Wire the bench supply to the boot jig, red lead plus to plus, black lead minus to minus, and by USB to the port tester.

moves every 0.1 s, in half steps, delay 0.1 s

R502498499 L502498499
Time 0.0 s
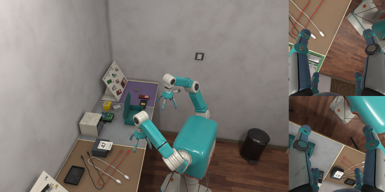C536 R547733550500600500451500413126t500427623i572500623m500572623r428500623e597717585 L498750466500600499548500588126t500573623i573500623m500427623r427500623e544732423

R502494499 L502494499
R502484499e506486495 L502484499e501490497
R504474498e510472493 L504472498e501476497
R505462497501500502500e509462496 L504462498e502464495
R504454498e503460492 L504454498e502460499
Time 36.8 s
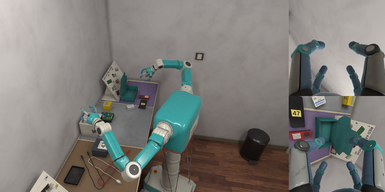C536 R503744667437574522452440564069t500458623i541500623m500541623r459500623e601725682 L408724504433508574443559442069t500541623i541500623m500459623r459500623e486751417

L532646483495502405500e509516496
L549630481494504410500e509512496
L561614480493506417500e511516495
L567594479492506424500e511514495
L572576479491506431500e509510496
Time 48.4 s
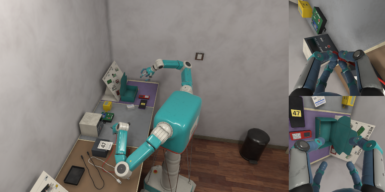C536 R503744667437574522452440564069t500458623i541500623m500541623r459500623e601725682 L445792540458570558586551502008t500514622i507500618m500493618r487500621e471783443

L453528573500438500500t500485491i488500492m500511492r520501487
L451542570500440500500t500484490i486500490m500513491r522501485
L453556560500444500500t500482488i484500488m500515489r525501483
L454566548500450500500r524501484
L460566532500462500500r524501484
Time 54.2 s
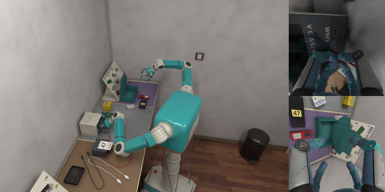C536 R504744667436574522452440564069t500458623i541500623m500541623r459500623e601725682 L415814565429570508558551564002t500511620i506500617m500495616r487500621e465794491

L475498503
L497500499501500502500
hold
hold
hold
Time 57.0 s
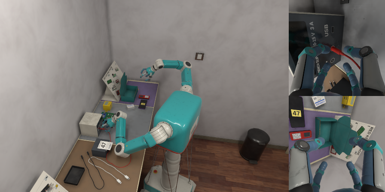C536 R503744667437574522452440564069t500458623i541500623m500541623r459500623e601725682 L422810563429570509558551564045t500529623i529500623m500471623r470500623e466795490

L525468497i503500500
hold
hold
hold
R502496499 L502496499
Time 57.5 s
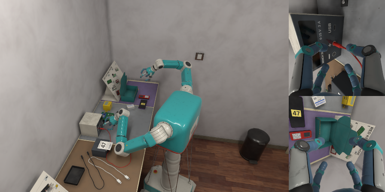C536 R503744667437574522452440564069t500458623i541500623m500541623r459500623e601725682 L427804563429570509558551564056t500535623i534500623m500466623r466500623e466794491

R502486499e495502503 L502486499e519512511
R502470499e490498507 L500470500e545520525
R502456499e487490506 L502456499e559514536
R504448500e485484505 L502450499e559504540
R502448499e485484505 L502450499e560498542
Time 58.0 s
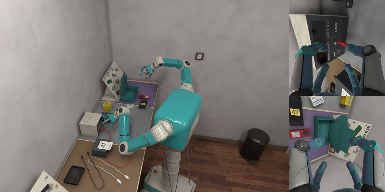C536 R503737667436574522452440564069t500458623i541500623m500541623r459500623e599724683 L427797563429570509558551564056t500535623i534500623m500466623r466500623e473797496

R500456500e487482504 L502456499e562494541
R502468499e491484504 L502468499e565492538
Re493498503 Le558502534
hold
hold
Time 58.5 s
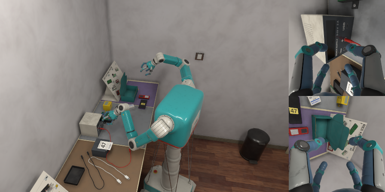C536 R504729667437574522452440564069t500458623i541500623m500541623r459500623e596720684 L427789563429570509558551564056t500535623i534500623m500466623r466500623e490795507

Le504502503
hold
L502496499500502500500t500504500i505500500m500495500r495500500
L501496502505508493500t500507500i507500500m500493500r493500500
L501498502511516486500
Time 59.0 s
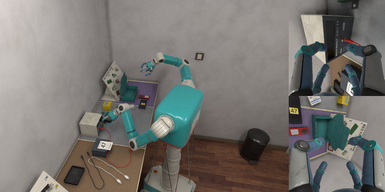C536 R503729668437574522452440564069t500458623i541500623m500541623r459500623e596721684 L427789563429570510559550564059t500536623i536500623m500464623r464500623e491796508

L509500496518526478500
L520506486525536473500
L539512466528544475500
L556520445531548481500
L567524431528546489500
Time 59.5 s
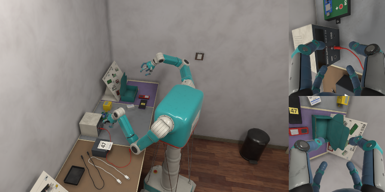C536 R503729668437574522452440564069t500458623i541500623m500541623r459500623e596721684 L433792559454577543585523548069t500541623i541500623m500459623r459500623e494800503

R502496499 L570526424522544496500
L571530422517540503500
L571530422512536507500
L571530422509534514500
L570532420503534516500
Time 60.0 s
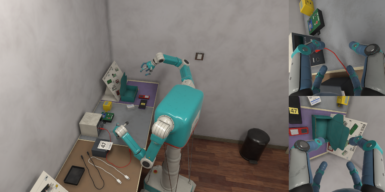C536 R503729668437574522452440564069t500458623i541500623m500541623r459500623e596721684 L452800539475568569597518517069t500541623i541500623m500459623r459500623e513809481

L570532420501532520500
L569532421497530521500
L565532422492530526500
L562534426491530527500
L554532437488526526500
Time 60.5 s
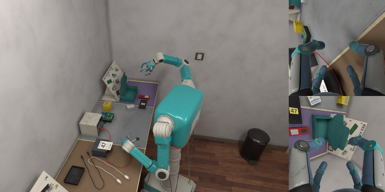C536 R503729667437574522452440564069t500458623i541500623m500541623r459500623e596721684 L470809518483566573592538488069t500541623i541500623m500459623r459500623e537808456

L545528450487522524500
L530522466489518519500e547478478
L516518479491512513500e528486489
L508510489495506507500e513494494
hold
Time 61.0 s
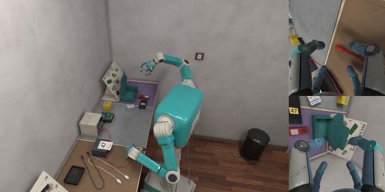C536 R503729667437574522452440564069t500458623i541500623m500541623r459500623e596721684 L479816507483569570580551469069t500541623i541500623m500459623r459500623e553800446

hold
hold
L499498503t500492500i492500500m500508500r508500500
L497500508t500488500i488500500m500512500r512500500
L496502511t500488500i488500500m500512500r512500500
L498502510t500497500i497500500m500503500r503500500
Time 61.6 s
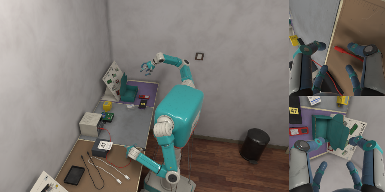C536 R503729667437574522452440564069t500458623i541500623m500541623r459500623e596721684 L479816508483569570580551469053t500533623i534500623m500466623r466500623e552801446

L498500510500498500500t500493498i489500497m500512497r512500497
L496500511t500496500i495500500m500505500r505500500
L496502511t500493498i489500497m500511497r511500497
L498502510t500501501i501500501m500500501r499500501
L498502510502498499500t500496499i494500498m500506498r507500498
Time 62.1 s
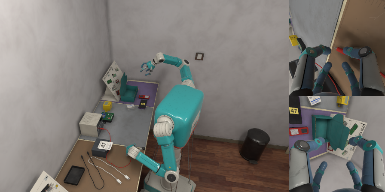C536 R503729668437574522452440564069t500458623i541500623m500541623r459500623e596721684 L478817511482570570580551469036t500525622i524500622m500476622r476500622e552802448

L498502510t500490496i486500494m500514494r514500494
L497502508t500499500i499500500m500501500r501500500
L496504506t500504502i507500503m500493503r493500503
L498504505r489500504
L501502506
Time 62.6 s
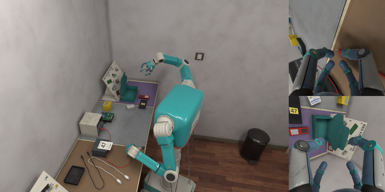C536 R503729667437574522452440564069t500458623i541500623m500541623r459500623e596721684 L477819513482569570581551470028t500522621i519500621m500481621r481500621e551803450

L500502504500498500500
L499502503i501500500
L499504503
L500504500
L502506499
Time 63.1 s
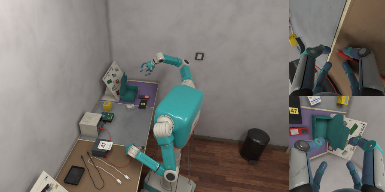C536 R503729667437574522452440564069t500458623i541500623m500541623r459500623e596721684 L477820514481569570581551471038t500526623i526500623m500475623r475500623e551803451

L502506499
L500506500
L500498500
hold
Lt500502501
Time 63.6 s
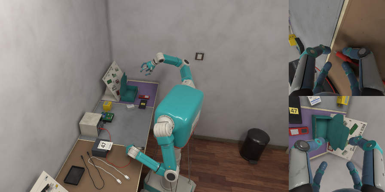C536 R503729667437574522452440564069t500458623i541500623m500541623r459500623e596721684 L477821514481569570581551471037t500524623i526500623m500475623r475500623e552803451

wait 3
L500500500t500499501i499500500m500502500r501500500
L500504500t500491500i490500500m500511500r509500500
L500506500t500488500i488500500m500513500r511500500
L500506500t500489500i488500500m500513500r511500501
L500504500t500495500i494500500m500507499r504500500
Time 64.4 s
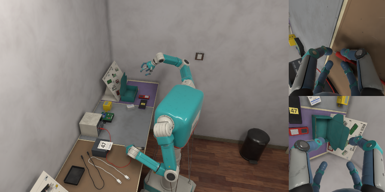C536 R503729667437574522452440564069t500458623i541500623m500541623r459500623e596721684 L477822514481569570581551471023t500518623i520500624m500481624r481500623e552803451

L502504499t500501500i495500500m500504499r498500500
L502508499t500492495i489500494m500511494r511500494
L502510499t500485491i480500487m500520487r521500488
Lt500481489i477500483m500523483r526500484
Lt500480488i480500484m500520484r527500482
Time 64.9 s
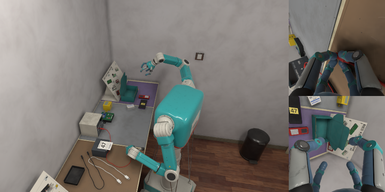C536 R503729668437574522452440564069t500458623i541500623m500541623r459500623e596721684 L477823514481569570581552471005t500513622i507500620m500494620r486500622e552803451

Lt500480487i480500484m500520484r527500481
hold
L500502500r527500481
L496488506497502499500
L491470518497504504500
L477454540495514518500t500482489i483500487m500517487r524500484
L468450558489524532500t500483490i483500488m500516488r524500485
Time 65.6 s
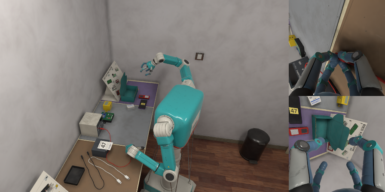C536 R503729667437574522452440564069t500458623i541500623m500541623r459500623e596721684 L476820516481569570580552469002t500512622i506500619m500496618r487500622e549804451

L460452570485530543500e413518522
L458458573483534548500e408514526
L458466571481536549500t500484490e407506524
L461472567480536547500i484500489m500515489
L464476564479536545500r524500484
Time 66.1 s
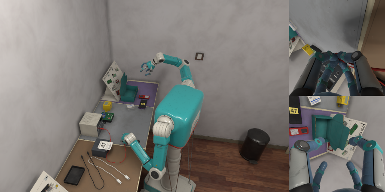C536 R503729668437574522452440564069t500458623i541500623m500541623r459500623e596721684 L465809534474570566543570443001t500511622i506500619m500496618r486500622e526808457

L465480561478538546500t500485491i485500490m500514490r524500485
L467482560476538547500
L468482559475536545500
L468482558474536543500
L468484558471538542500t500486491r523500485
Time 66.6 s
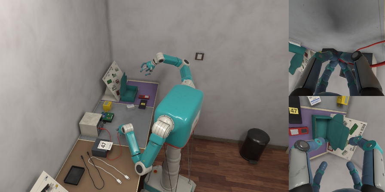C536 R503729668437574522452440564069t500458623i541500623m500541623r459500623e596721684 L456804551465571562489562422001t500511622i506500619m500496618r486500623e502804463

L468486558471538542500m500513491r523500486e428468539
L468488558471538541500t500487492i486500491
L468488559469538541500t500489494i489500493m500510494r519500489
L468488559468538540500
L467490560467536538500
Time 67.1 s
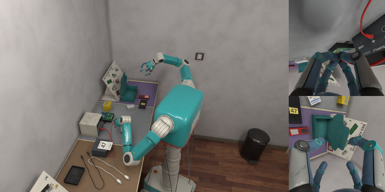C536 R503729668437574522452440564069t500458623i541500623m500541623r459500623e596721684 L446802567458572555442526423001t500511622i507500619m500496619r485500623e482794473

L464492564467538538500t500494497i496500498m500504498r512500494
L464494568466538536500
L461496572465538534500t500493496i495500497m500505497r513500493
L458500575465538532500t500490495i491500495m500508495r517500491
L457506578465536530500t500489494i489500494m500510494r519500490
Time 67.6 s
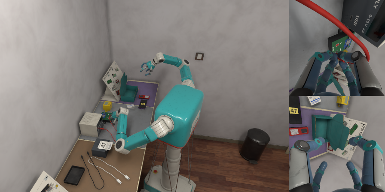C536 R503729668437574522452440564069t500458623i541500623m500541623r459500623e596721684 L436801585451572549417479448003t500511622i508500620m500495620r485500623e467780489

L464514568472528525500t500488493i487500492m500512492r521500488
L470520554480522518500t500487492i485500491m500514491r523500487
L482526533487514511500t500486491i484500489m500515489r525500485
L493524517t500487492i485500490m500514490r524500486
L499514507t500490494i488500493m500510493r521500489
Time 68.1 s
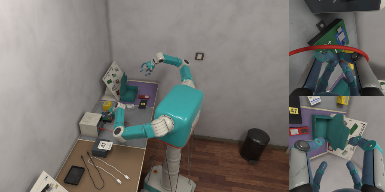C536 R503729668437574522452440564069t500458623i541500623m500541623r459500623e596721684 L427806601447573543415452477000t500509622i507500620m500496619r485500623e464770506

Lt500492496i491500495m500507496r517500491
L504498498500500500500
Li491500495
L501498497498500501500r517500491
L500498496493500503500
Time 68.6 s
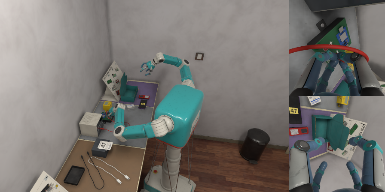C536 R503729668437574522452440564069t500458623i541500623m500541623r459500623e596721684 L426808602447573543415452478000t500510622i507500620m500496619r484500623e464770507

L500498491487500506500t500496498i497500498m500501499r511500495
L502500490486500507500i497500499m500501500
L503500492485500505500
L503500492487500504500t500496498r511500495
L502500495491500504500
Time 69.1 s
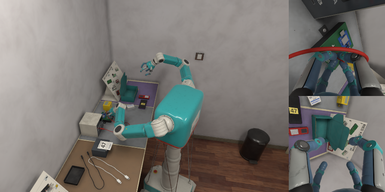C536 R503729668437574522452440564069t500458623i541500623m500541623r459500623e596721684 L426809600444575535418446483002t500510622i508500621m500494620r484500624e464769509

L500502496495500503500i497500498
L501502497r511500496
L503502496498500501500m500502499
L502504499
L502504499t500497498i497500499
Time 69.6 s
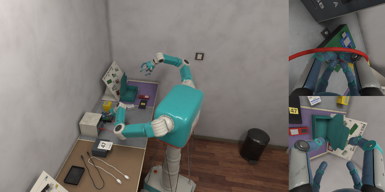C536 R503729668437574522452440564069t500458623i541500623m500541623r459500623e596721684 L426810599442575532419443486002t500510622i509500621m500495621r483500624e464768510

L502504499r511500495
L502504499
L502506499
L502506499
L502504499
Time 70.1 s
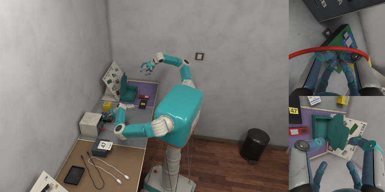C536 R503729668437574522452440564069t500458623i541500623m500541623r459500623e596721684 L426812599442575532419443486003t500511622i509500621m500495621r484500624e465769510

L501506497t500495498i496500498m500503498r512500495
L501508497t500494497i494500496m500505497r514500493
L500496500t500492496i492500495m500507496r516500492
L499496498i492500495
hold
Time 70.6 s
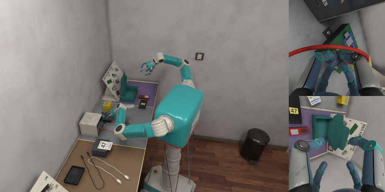C536 R503729667437574522452440564069t500458623i541500623m500541623r459500623e596721684 L426812599442575532419443486002t500510622i508500621m500495620r484500624e465769510

hold
hold
L502498499
Lt500496499i497500499m500501500r511500496
L501494497
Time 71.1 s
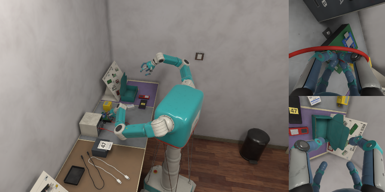C536 R503729668437574522452440564069t500458623i541500623m500541623r459500623e596721684 L426812599442575532419443486001t500510622i508500621m500496620r484500624e465769510

L502490499t500496498m500502499r511500495
L501490502t500496498i497500499m500502499r511500495
L504490503t500497498i498500499m500501500r510500496
L504492503t500497499r509500496
L504496503i498500499
